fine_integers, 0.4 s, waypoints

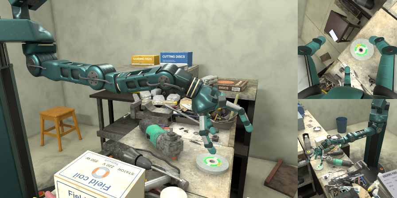R 615 -557 108, 37 -28 -88, -69 55 -47, 124, tips 0 -70 153, 61 35 153, -61 35 152. Camera 234 -980 368, 32 91 -26, 94 -34 -2
61510,-55742,10840,-12431,25717,-6318,12438,0,-7032,15286,6076,3508,15297,-6147,3549,15226

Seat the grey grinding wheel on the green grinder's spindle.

61491,-55581,5290,-12396,25750,-6392,12491,0,-7048,15283,6095,3553,15290,-6162,3592,15304
